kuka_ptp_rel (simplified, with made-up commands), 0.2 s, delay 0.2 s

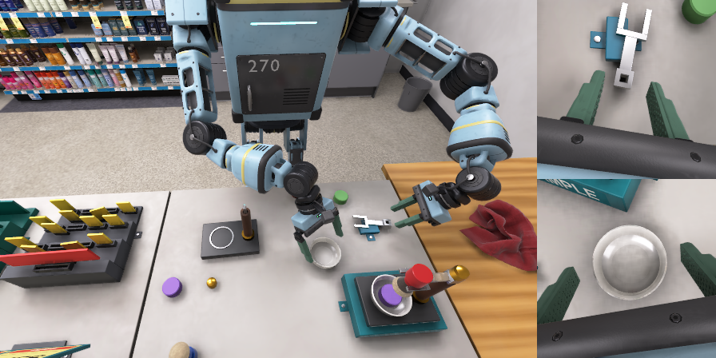R joints 57 2 -63 74 -154 64 27, 542 86 863, 47 33 -82, 56 -83 0, 110. L joints 76 55 -89 72 -60 66 -96, 469 326 865, -9 -57 -82, -99 17 0, 46. Torso joints 504. Base. Camera 816 -92 1491, -64 5 -77, 7 100 0

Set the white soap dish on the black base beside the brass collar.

R: PTP_REL {A1 -0.15, A2 -0.73, A3 -0.16, A4 -2.36, A5 -0.03, A6 -1.72, A7 -0.57}
R: GRIP(109.2)
L: PTP_REL {A1 0.00, A2 -0.05, A3 0.00, A4 -0.06, A5 0.00, A6 0.01, A7 0.00}
